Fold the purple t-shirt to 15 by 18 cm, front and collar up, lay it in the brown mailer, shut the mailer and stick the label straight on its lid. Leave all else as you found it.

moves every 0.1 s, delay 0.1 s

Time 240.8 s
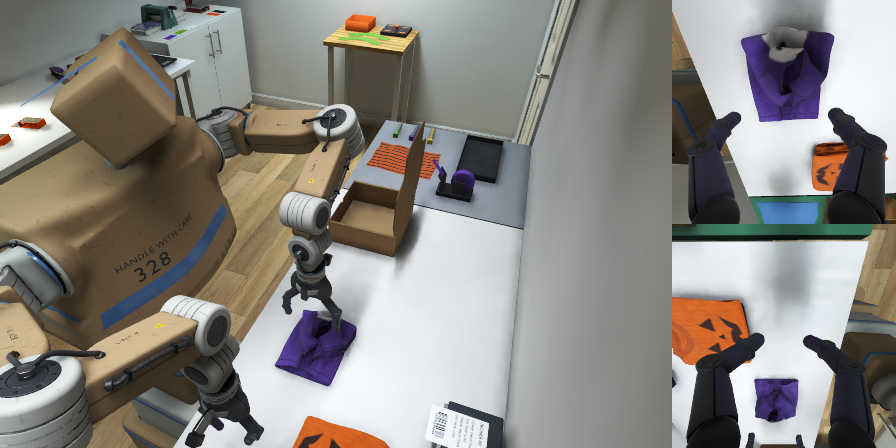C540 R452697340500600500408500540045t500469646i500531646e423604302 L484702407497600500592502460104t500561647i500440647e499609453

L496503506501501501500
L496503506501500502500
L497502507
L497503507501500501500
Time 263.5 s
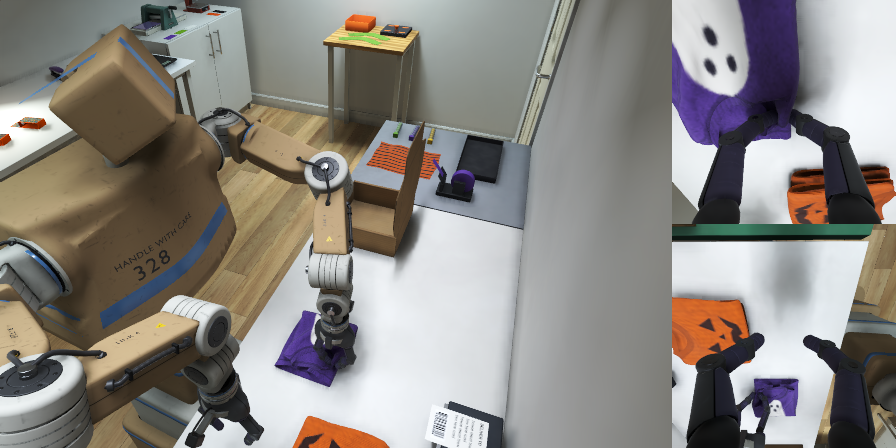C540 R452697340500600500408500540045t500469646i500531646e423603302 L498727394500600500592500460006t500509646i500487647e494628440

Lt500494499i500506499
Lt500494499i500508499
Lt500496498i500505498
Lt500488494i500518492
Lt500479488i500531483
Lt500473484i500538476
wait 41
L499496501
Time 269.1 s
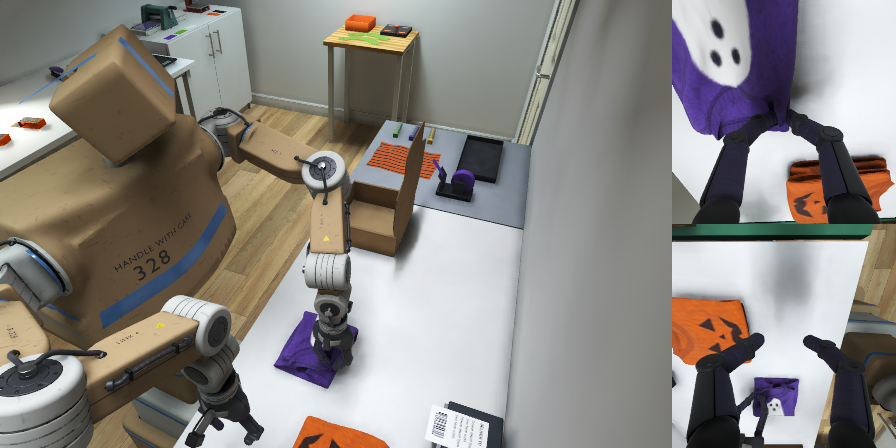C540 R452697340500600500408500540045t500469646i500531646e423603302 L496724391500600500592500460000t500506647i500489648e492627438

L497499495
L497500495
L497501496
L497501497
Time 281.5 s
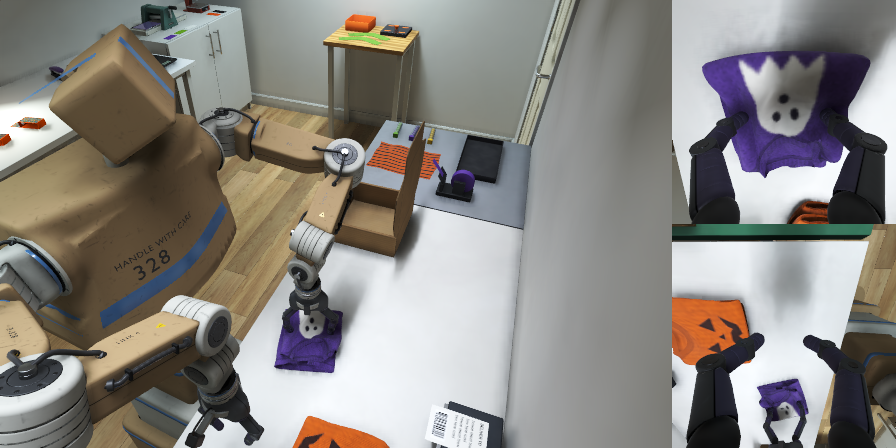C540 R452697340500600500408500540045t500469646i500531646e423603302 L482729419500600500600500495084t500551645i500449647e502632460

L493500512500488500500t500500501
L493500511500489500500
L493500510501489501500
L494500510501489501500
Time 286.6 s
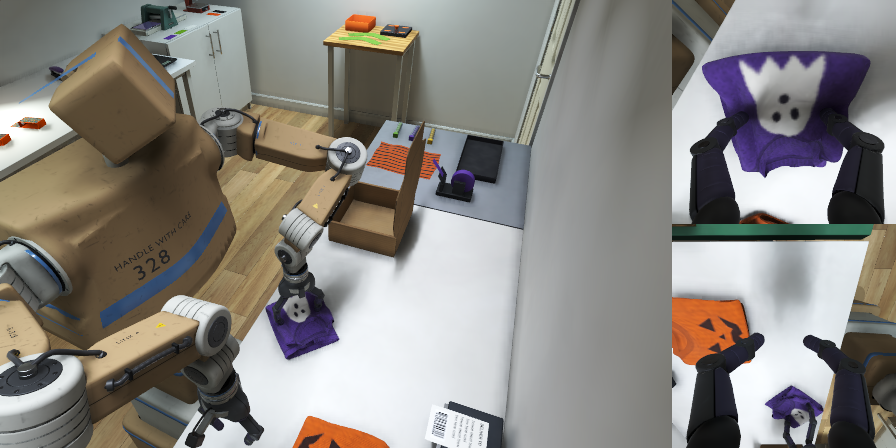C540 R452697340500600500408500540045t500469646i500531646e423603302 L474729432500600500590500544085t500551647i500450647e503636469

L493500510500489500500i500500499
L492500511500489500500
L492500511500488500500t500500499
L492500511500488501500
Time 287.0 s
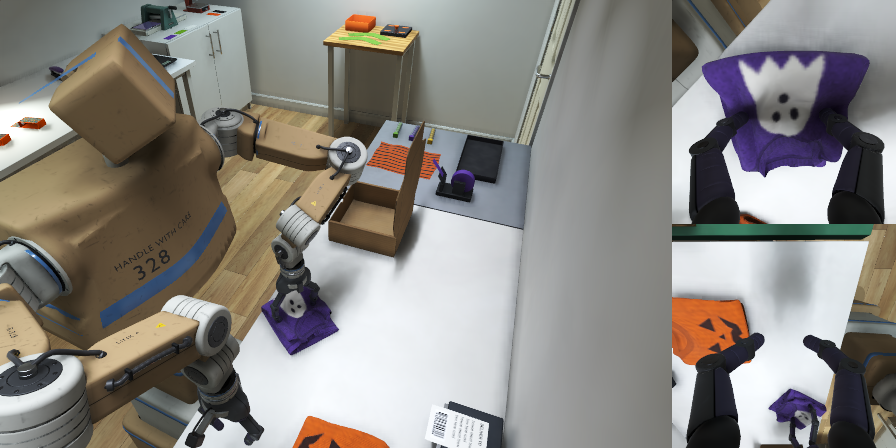C540 R452697340500600500408500540045t500469646i500531646e423603302 L472729435501600500582500557084t500550647i500450646e503637471

L493500511500488501500t500501499
L493500511500488500500t500501500
L492500511500488500500i500500501
L492500511500488500500
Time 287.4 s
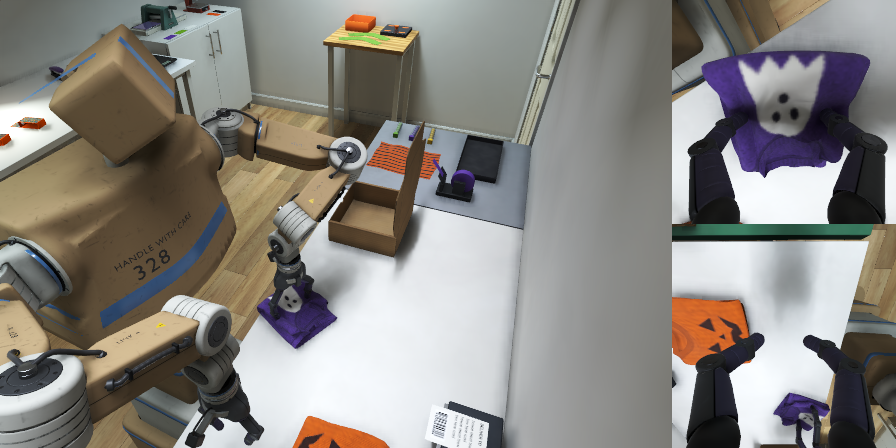C540 R452697340500600500408500540045t500469646i500531646e423603302 L469729440500600500571500570085t500551645i500449646e503638473

L492500511500489500500
L492500511500489500500t500500501
L493500510500489500500i500501500
L493500510501490501500
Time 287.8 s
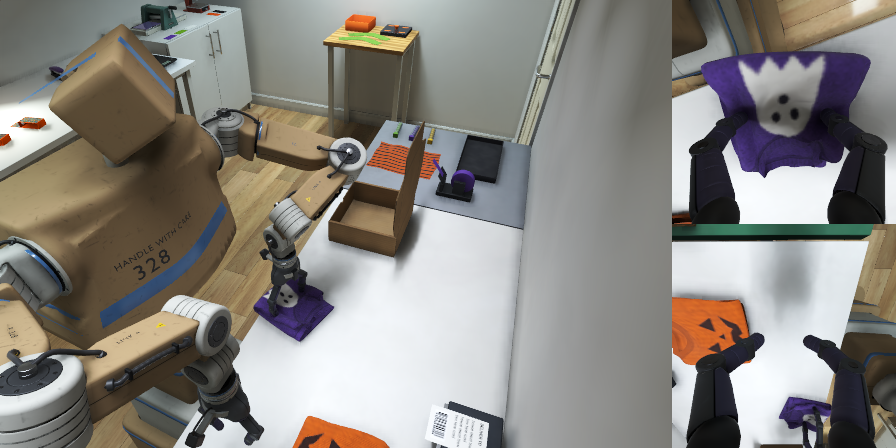C540 R452697340500600500408500540045t500469646i500531646e423603302 L466729444500600500559500581086t500551646i500449647e503639475

L493500510500490501500
L493500509500491500500i500501500
L494500508500492500500
L494500507500492500500i500501500
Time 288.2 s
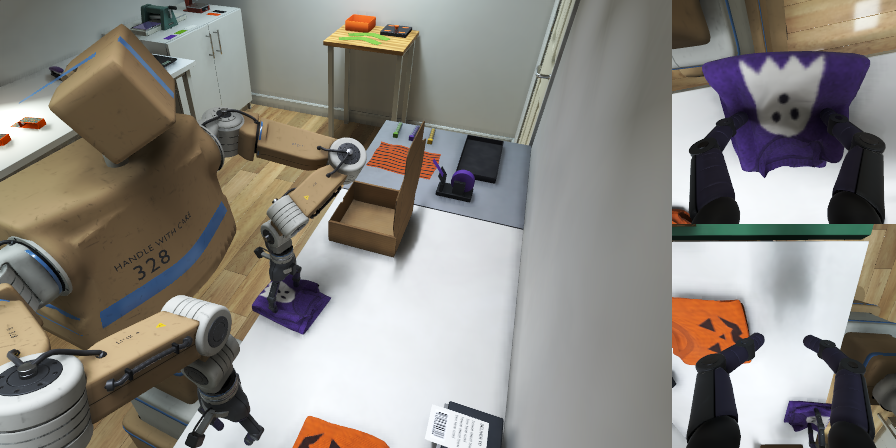C540 R452697340500600500408500540045t500469646i500531646e423603302 L464729447500600500547500588085t500551646i500449647e502640477

L495500506500493500500
L497500504
Li500501500
hold
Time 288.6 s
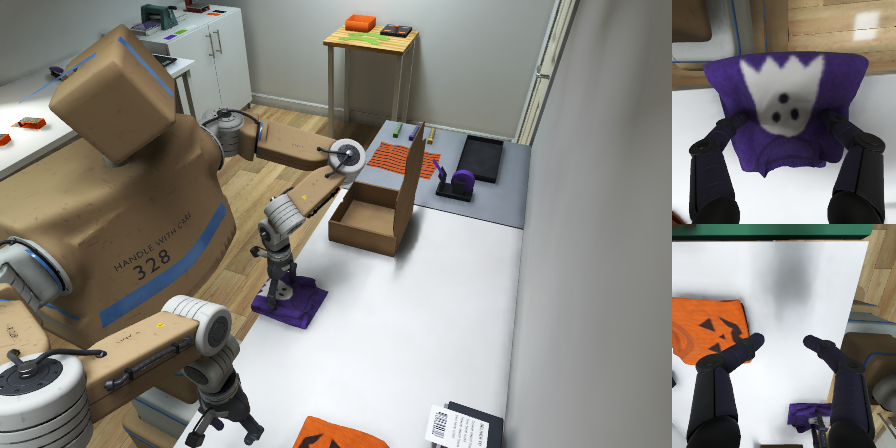C540 R452697340500600500408500540045t500469646i500531646e423603302 L463729449500600500539500592085t500551646i500449647e502641477

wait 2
Li500501500
hold
Lt500500499
hold
L498500501
L497500501
L496499502
L495500502500499500500t500500501
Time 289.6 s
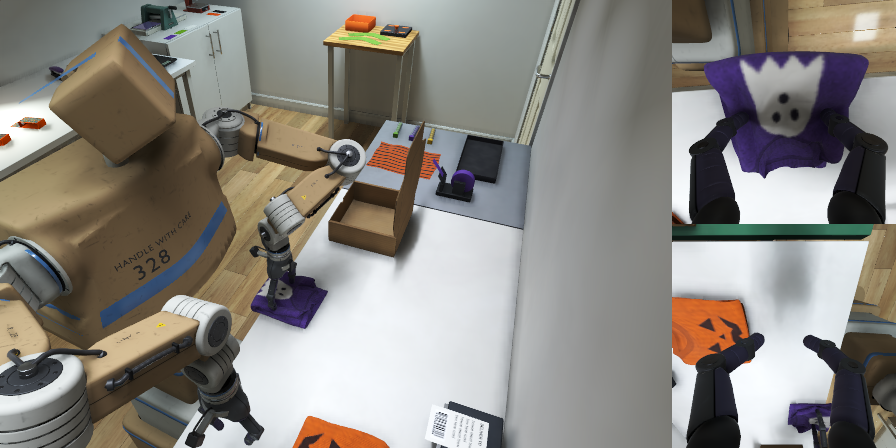C540 R452697340500600500408500540045t500469646i500531646e423603302 L462729450500600500539500592085t500551645i500450646e502641477

L495500502
L496500501500499500500
L497499501i500501501
hold
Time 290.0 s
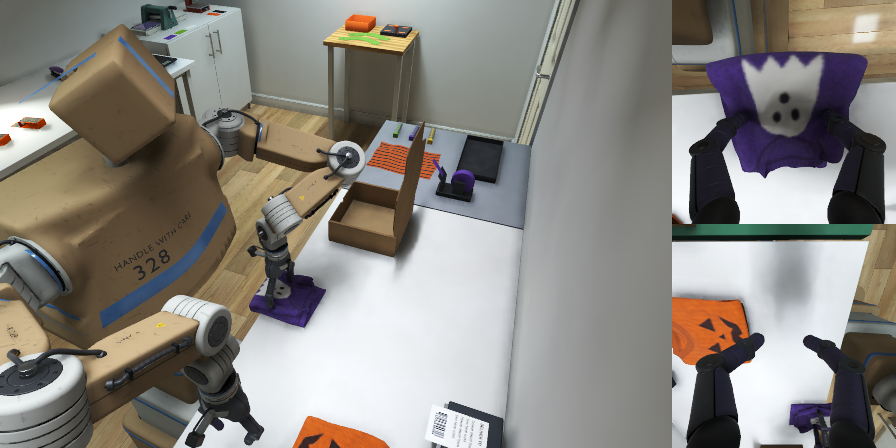C540 R452697340500600500408500540045t500469646i500531646e423603302 L461729450500600501538499593085t500551646i500450646e502642476

hold
hold
Li500500499
Lt500499500i500500499
hold
hold
hold
Li500500501
hold
Li500500501
hold
hold
hold
hold
hold
hold
Li500499499
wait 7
Lt500500501i500500501
hold
Rt500497500i500503500 Li500501501
Rt500495500i500505500 L499498500
L499494500t500500499e503492499
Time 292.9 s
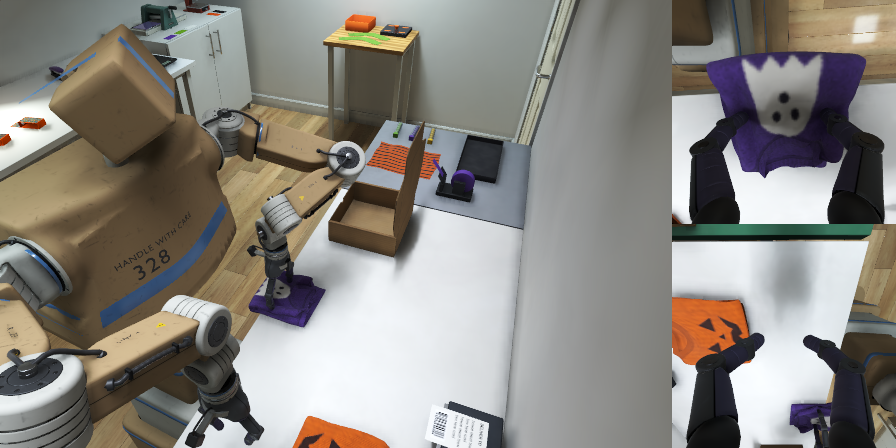C540 R452697340500600500408500540046t500468646i500531646e423603302 L461729450500600501538499593085t500551647i500449647e502642476

R500498501 L499491500e503487495
L499490500e503485495
R500498501 L500490500e503485496
R501499501 L499489500e504483495
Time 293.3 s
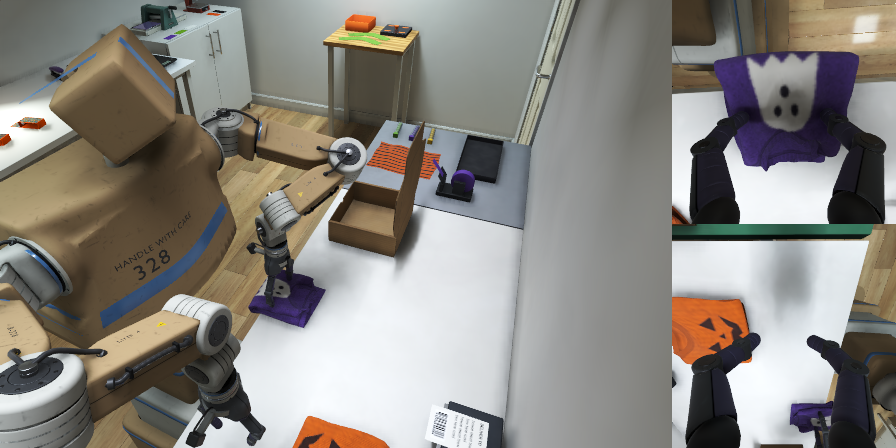C540 R453697340500600500408500540055t500464646i500535646e423603302 L461726450500600500538500593085t500551646i500450647e503638474

R501499501 L491490495499503502500e501459470
R501499502500499499500 L495490497e492424442
R501500502499499498500 L507489498500504499500e487426453
R501501502499499497500 L514488495500506498500e493460489
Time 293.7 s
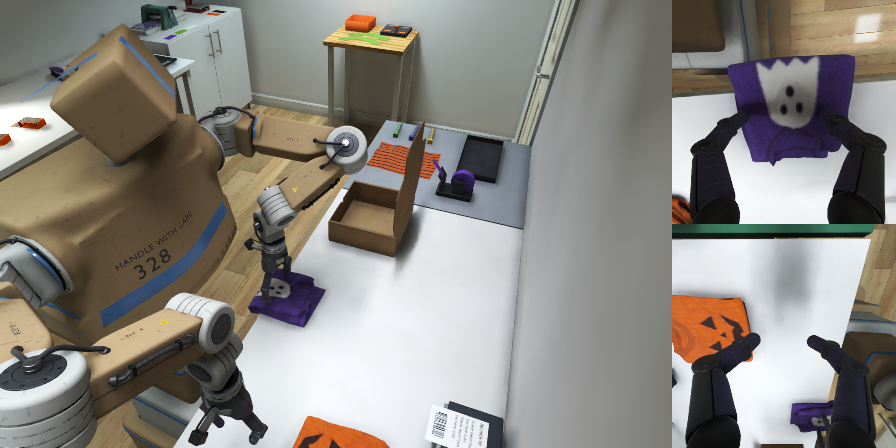C540 R454697341500600500408500540055t500464646i500535646e424603303 L459722450499600500540501591084t500551646i500450647e502620460

R502501504499499497500 L511490491500509500500i500500499e502487513
R503502505498499497500 L510491490500511500500e504496516
R503503506498499496500 L510492488500513499500e502499510
R503502506499499496500 L510492486500515497500e503501508
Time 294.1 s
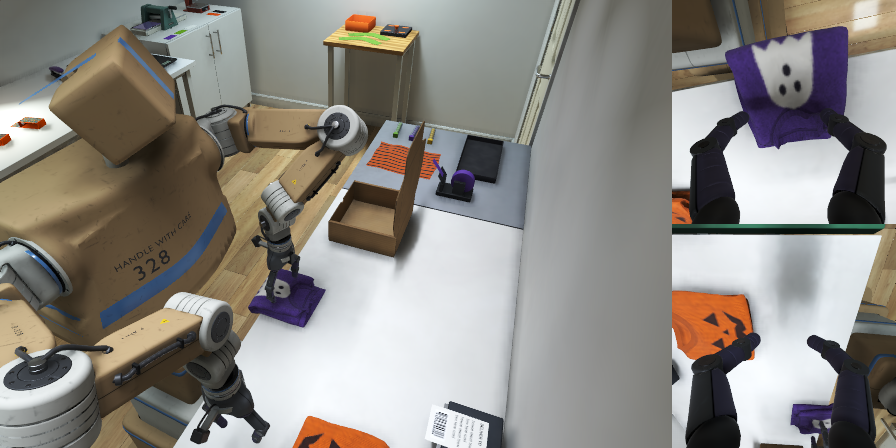C540 R455698342504600498408505538055t500464646i500535646e425604304 L464718446500600500551500586084t500551646i500450647e501610459

R502502506499500496500 L511493484500517497500e502504506
R503502506499500496500 L512493484499518497500e501503505
R503503507498500496500 L513494484499518497500e502502506
R503503507498500496500 L513494483500519496500e501502501
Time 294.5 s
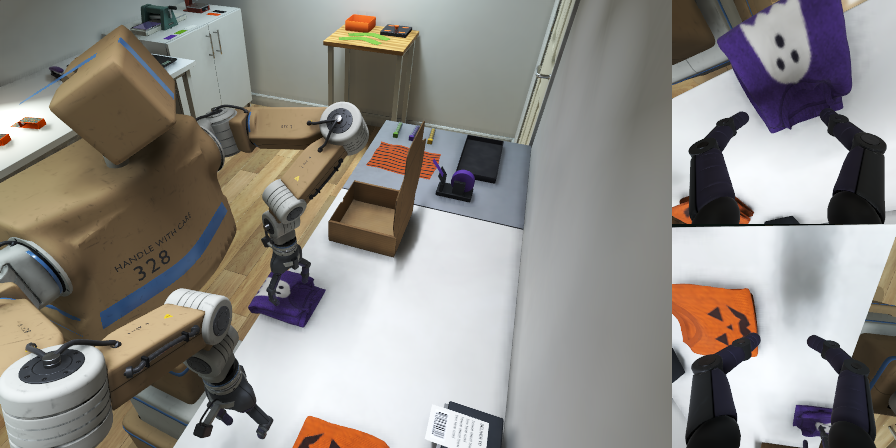C540 R457699344510599496408511538055t500464646i500535646e427605306 L470716440503600499569498572084t500551646i500450646e502610461

R503502507498500496500 L513494483500518496500e499498497
R503502507499500496500 L512494483500518496500
R504503507499500496500 L511494485499518496500
R504503507499500496500 L510494487500518496500
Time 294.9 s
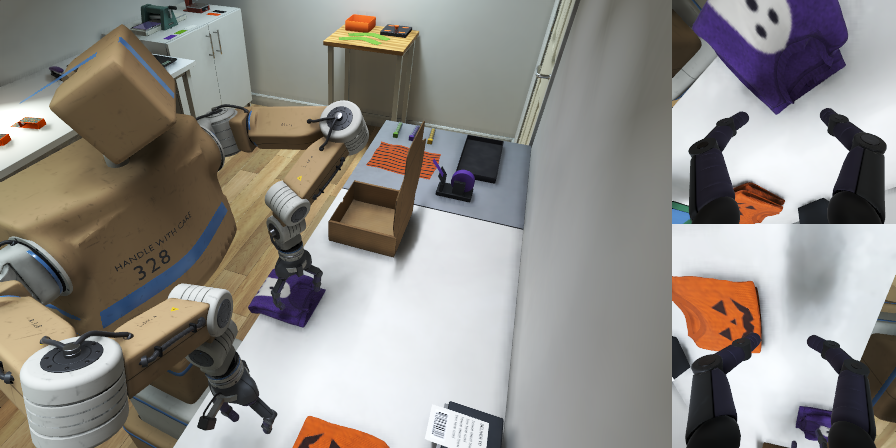C540 R459701347515599494409517537055t500464646i500535646e430606309 L476714433508600497586494551084t500551646i500450646e501610461

R503503507498500496500 L510495488501518495500
R502503507498500496500 L509495488501518493500
R502503507498500496500 L508495489501517492500
R502503507498500496500 L507495489501517492500
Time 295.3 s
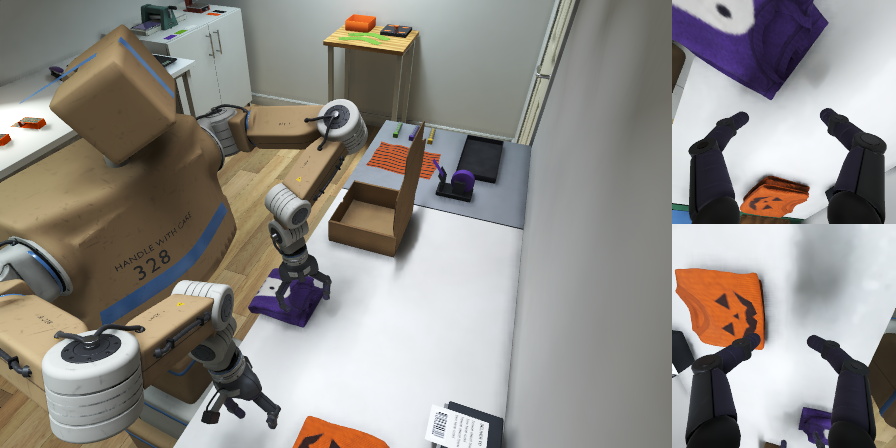C540 R461703350521597491410523537055t500464646i500535646e433607313 L480712427514599496596487526084t500551646i500450646e500608458

R502504507499500496500 L507495490502516493500
R503504507499500496500 L507496491502516493500
R502503506498500496500 L506496492501515493500
R502502506498500496500 L505496493501514494500
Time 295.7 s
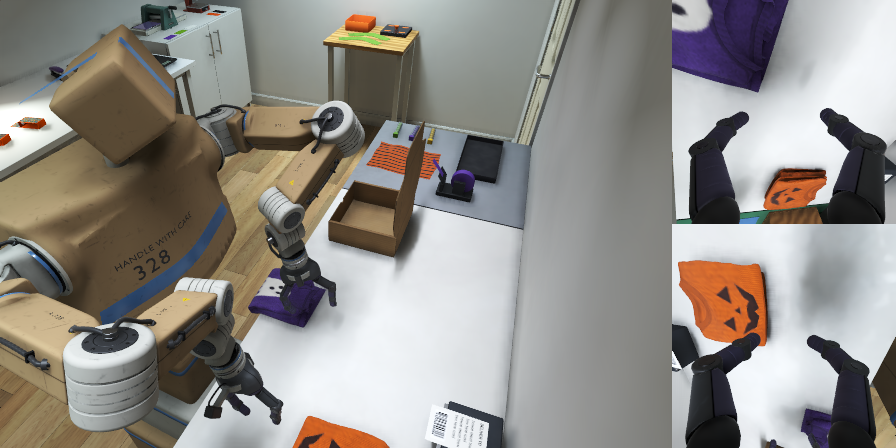C540 R462705352526596490411528537055t500464646i500535646e435609317 L484710423523597494597477502084t500551646i500450646e498606452

R502503507499500497500 L505496493501514494500e496496493
R501503506499500497500 L505497494501513494500
R501503506499500497500 L504497494501512495500
R501503505499500497500 L504497495501511495500
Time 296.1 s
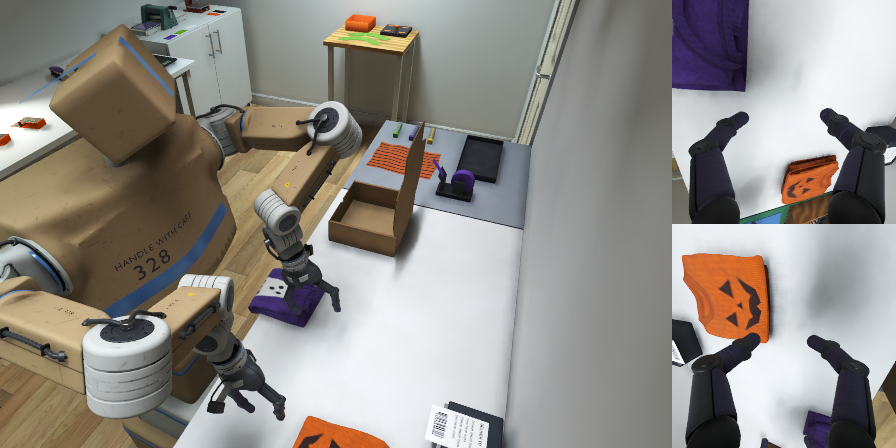C540 R463706355531594488413533536055t500464646i500535646e438611321 L487709419530595490593469482084t500551646i500450646e496605449

R501502505499500497500 L503497496501511495500
R501501504499500497500 L502497497501510496500
R500501504 L501498498500506497500
hold
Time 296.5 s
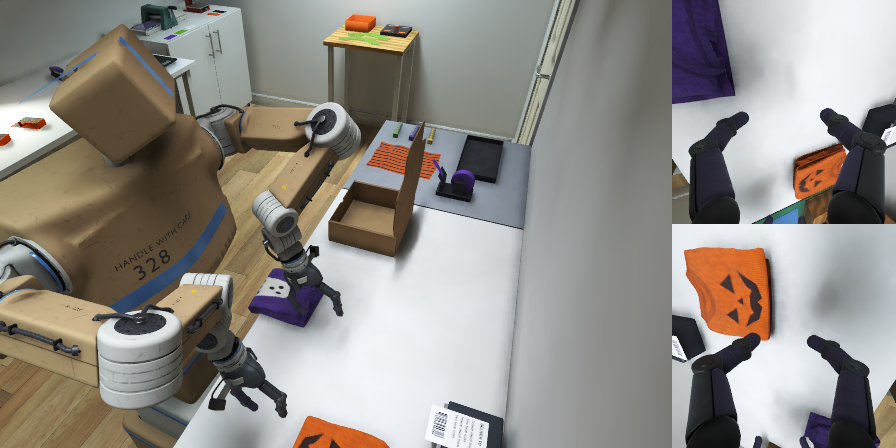C540 R464708357534593486414537535055t500464646i500535646e440612324 L489708417534593486587464467084t500551646i500450646e495605448

hold
hold
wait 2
B497502500
B491506501
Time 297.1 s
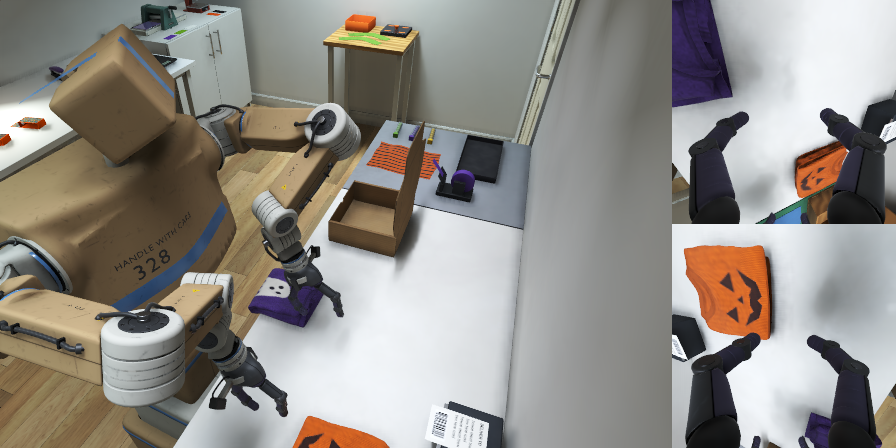C540 R465708357535593486414537535055t500464646i500535646e440613325 L489708417535593485586462466084t500551646i500450646e495605447

R498498501 B483512501
B475518502
B466524502
R499498503499500500500 B460528503
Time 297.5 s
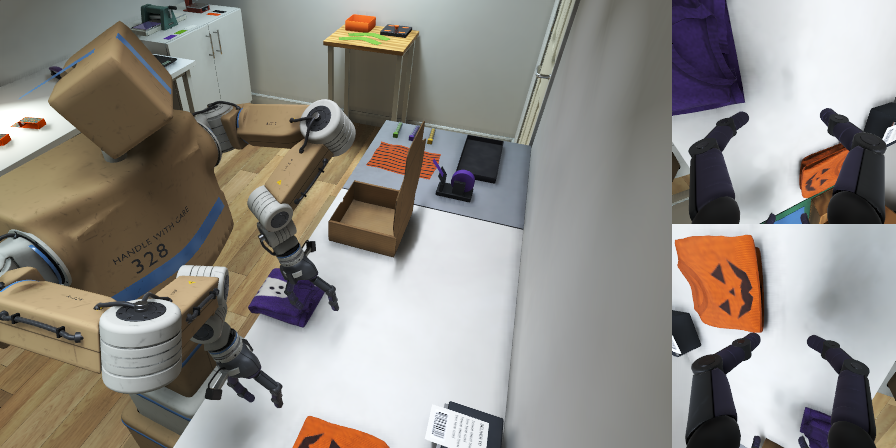C540 R461708363535593487414537535055t500464646i500535646e436612332 L485708424535593486586462466084t500551646i500450646e491605454

B455532503
B450536503
B446538503
B443540504
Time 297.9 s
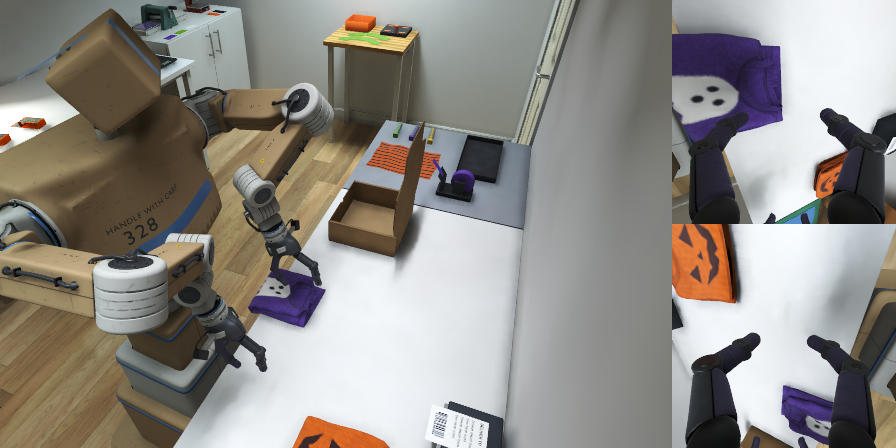C540 R450708384535593486414538534055t500464646i500535646e426612352 L474708444535593486586462467084t500551646i500450646e480605475

B442540504
B445539504
B446538504
B449536504
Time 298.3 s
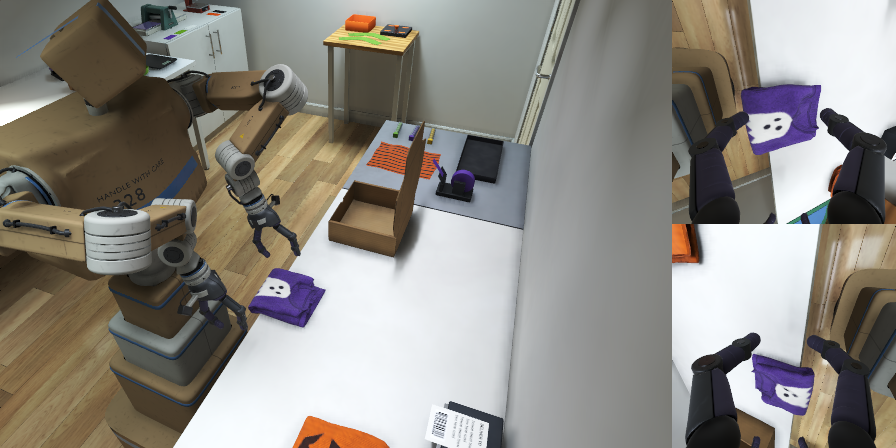C540 R436708410535593486414538533055t500464646i500535646e412612377 L459708471535593486587462468084t500551646i500450646e465605501

B452533503
B458529503
B465525502
B474519502
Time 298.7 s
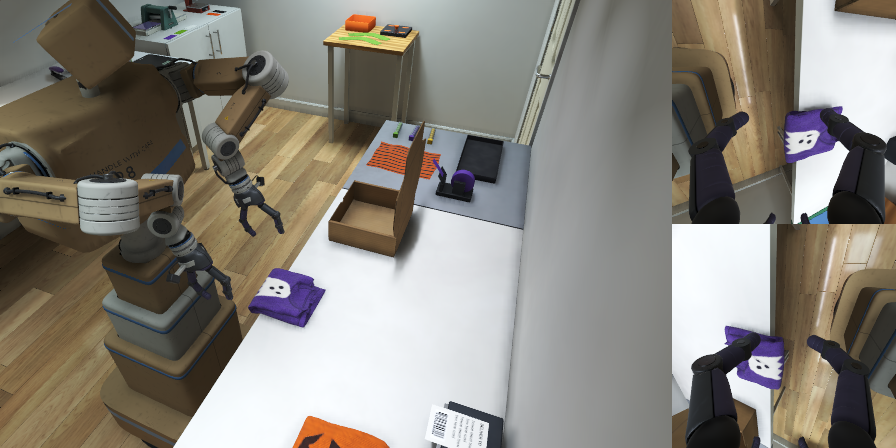C540 R423708432535593487413538532055t500464646i500535646e400612399 L446708493535593486587462469084t500551646i500450646e451605523

L500499498 B481514501
B489508501
hold
hold
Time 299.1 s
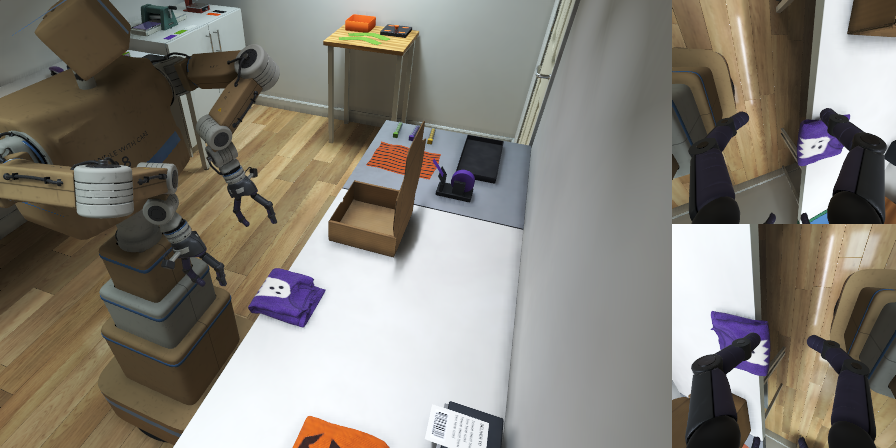C540 R418708441535593487413538532055t500464646i500535646e395613408 L441709502535593487587462469084t500551646i500450646e446605533

hold
R500499499500499498500 L500499499499502499500t500489500i500512500
R501500497499497497500 L502499498498503497500t500488500i500513500
R503501496499496496500 L503500497498504496500i500512500
